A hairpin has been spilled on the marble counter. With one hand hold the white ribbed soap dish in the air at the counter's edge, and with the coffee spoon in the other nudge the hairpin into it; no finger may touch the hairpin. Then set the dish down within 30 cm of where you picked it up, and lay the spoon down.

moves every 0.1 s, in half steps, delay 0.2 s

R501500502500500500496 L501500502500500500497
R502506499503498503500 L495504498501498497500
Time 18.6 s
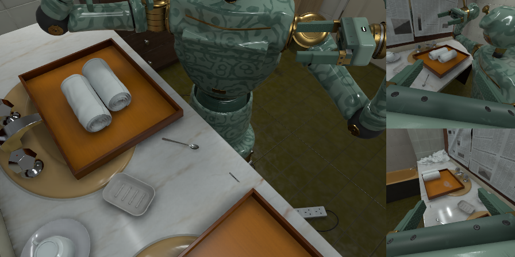C555 R466564374529529409408484465110e400600423 L559578366405519525527507596110e628638356

R505518496506494506492 L485508488505494496493
R508532493512488510500 L470518475508488493500
R511544490518482515493 L454530461512480487493
R512552487523480517500 L443538453517474483500
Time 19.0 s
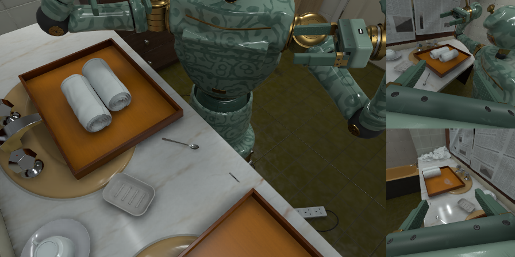C555 R467567373531533411409483462098e400601423 L556580364405520523524504597100e628638356

R512556487524480519492 L436542447519472482492
R512556487524480519500 L435542445517472483500e484490486
R510554488522480520492 L438542446517472481492e479488482
R510554488522480520500 L438544446519472481500
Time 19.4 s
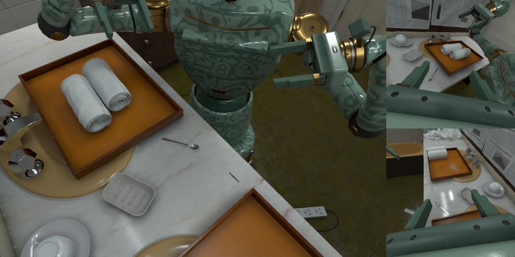C555 R470579370538551423418479446083e401603421 L544588354405530509506490599085e628636356

R511552490524480519492 L438544446519470482492
R511552490523480517500 L438542446519470482500
R510554488522482520492 L438542446519470481492
R509554488522482520500 L439542448517472481500
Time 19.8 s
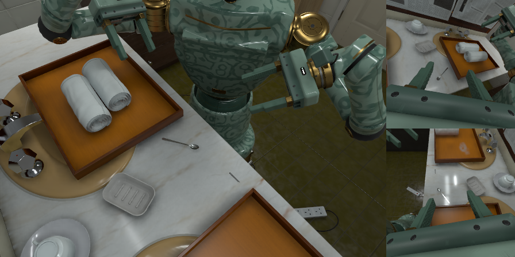C555 R472590367540569439431479431067e402603418 L530598342410542495484477596069e623633352

R509550490522480520492 L441544447517472483493
R509550490523480517500 L439544448519470482500
R509550488523480517493 L439542448519470481492e437480478
R507552489522480520500 L439542448519472481500
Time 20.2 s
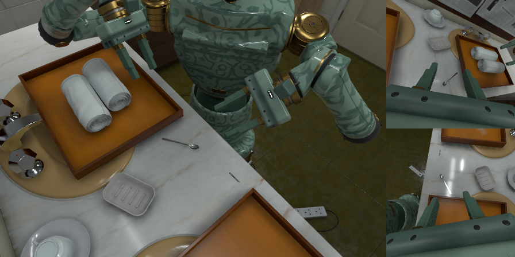C555 R474602364536583458445483419051e404603413 L517608331418556485462468587054e614629346

R507550489522480520492 L439542450519472481492
R507550489521482518500 L439542450517472481500
R507548489521482518496 L439542450517472483492
R505542492519484517500 L439542450517470483500
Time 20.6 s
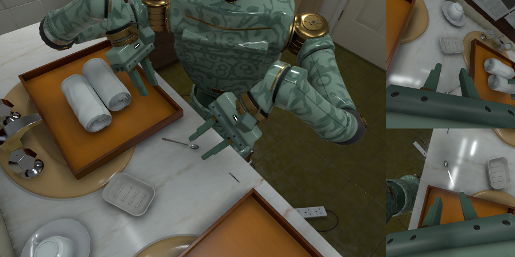C555 R476613361529593478459491409036e408601407 L504617320431569478441464572038e600624342

R506532494516486514500 L440542451519470481494
R503518497509492507500 L439546454517472481500e418460504
R500506500 L438554457515474484500e417466511
L445560467513480489500e428486513
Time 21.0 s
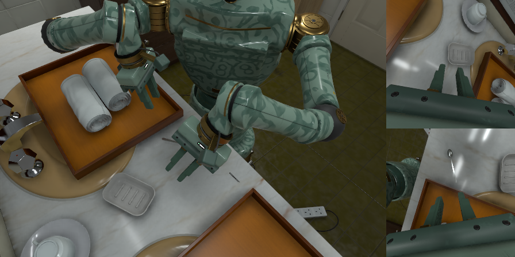C555 R477622359520598494470500404032e412599401 L491627309447581476423465553024e584618341

L457566481506490494500
L471558491
L482540498
L489522500
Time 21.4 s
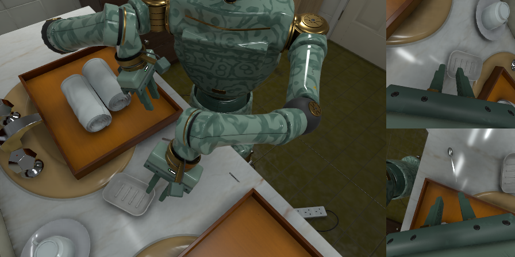C555 R476623359520598494471500404032e413599401 L481641303456587477415468542024e569614343

hold
L500502500500498500500
L503498501
hold
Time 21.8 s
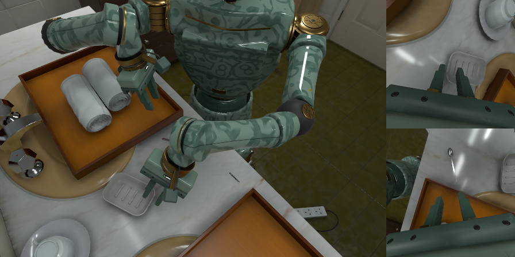C555 R477622359520598494470500404032e413599401 L479645302456586477415468542024e566617344

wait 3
R503498501 L501496502
hold
hold
L501500502
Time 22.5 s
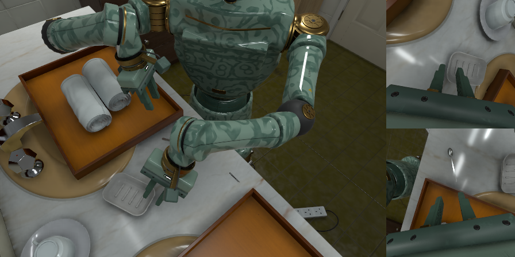C555 R477622359520598494470500404032e413599401 L479645302456587476415468541024e567617344

L499506503
L496514501
L494520500
L494524500
